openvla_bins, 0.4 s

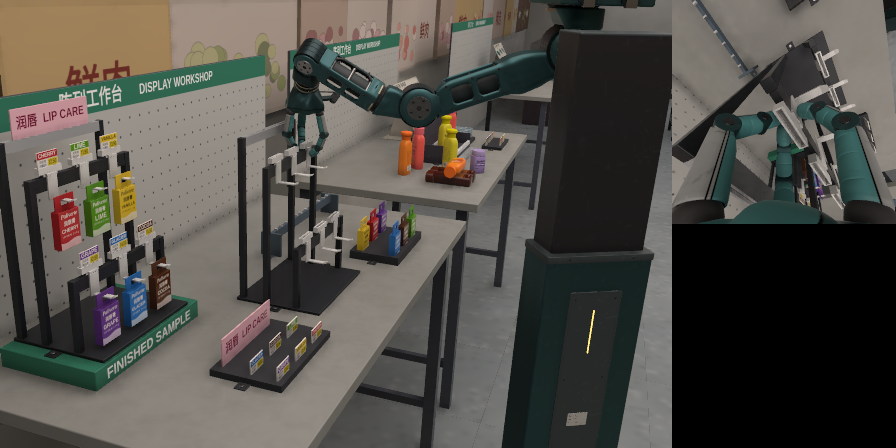R -82 -184 1727, -7 93 36, 15 37 -92, 16, tips 0 -11 148, 23 13 154, -9 5 148. Base. Camera 700, 3 -95 -32

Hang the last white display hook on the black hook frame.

128 128 128 128 128 128 63 128 118 131 130 129 128 118 134 131 128 128 128
